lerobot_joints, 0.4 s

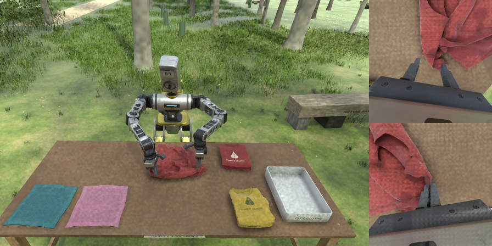R joints 96 9 -100 39 -71 79 -51, 621 -82 798, 7 21 -98, 98 -18 3, 3. L joints 98 25 -92 60 -84 95 -56, 570 175 836, -1 -1 -100, -100 4 1, 52. Torso joints 227. Base. Camera 1615 49 1803, -84 3 -54, 2 100 2
{"right_j1.pos": 95.6, "right_j2.pos": 9.0, "right_j3.pos": -100.2, "right_j4.pos": 38.9, "right_j5.pos": -70.6, "right_j6.pos": 79.1, "right_j7.pos": -51.4, "right_grip.pos": 3, "left_j1.pos": 98.0, "left_j2.pos": 24.6, "left_j3.pos": -91.9, "left_j4.pos": 60.1, "left_j5.pos": -83.8, "left_j6.pos": 94.9, "left_j7.pos": -56.5, "left_grip.pos": 47, "t1.pos": 226.6, "forward.pos": 0.0, "left.pos": 0.0, "turn_left.pos": 0.0}

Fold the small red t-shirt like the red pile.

{"right_j1.pos": 95.6, "right_j2.pos": 9.0, "right_j3.pos": -100.2, "right_j4.pos": 38.9, "right_j5.pos": -70.6, "right_j6.pos": 79.1, "right_j7.pos": -51.3, "right_grip.pos": 0, "left_j1.pos": 93.1, "left_j2.pos": 24.3, "left_j3.pos": -93.5, "left_j4.pos": 61.4, "left_j5.pos": -86.3, "left_j6.pos": 90.0, "left_j7.pos": -55.4, "left_grip.pos": 47, "t1.pos": 226.6, "forward.pos": -0.1, "left.pos": 0.0, "turn_left.pos": 0.0}
